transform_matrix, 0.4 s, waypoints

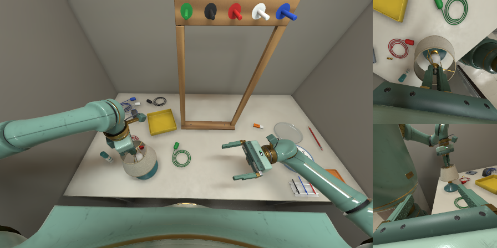R 288 -158 220, -16 98 -8, 99 16 -3, 110. L 328 222 213, -1 0 -100, -86 -51 1, 11. Base. Camera 114 2 669, 61 1 -80, 2 -100 0
right matrix: 0.017 0.987 -0.162 0.288 0.080 0.160 0.984 -0.158 0.997 -0.029 -0.076 0.220; gripper: 0.110
left matrix: 0.513 -0.859 -0.011 0.328 -0.859 -0.513 0.001 0.222 -0.006 0.009 -1.000 0.213; gripper: 0.011
base: 0.000 0.000 0.000

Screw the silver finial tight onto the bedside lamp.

right matrix: 0.016 0.986 -0.168 0.288 0.074 0.166 0.983 -0.158 0.997 -0.028 -0.070 0.220
left matrix: 0.515 -0.857 -0.011 0.328 -0.857 -0.515 0.001 0.222 -0.007 0.009 -1.000 0.212; gripper: 0.023
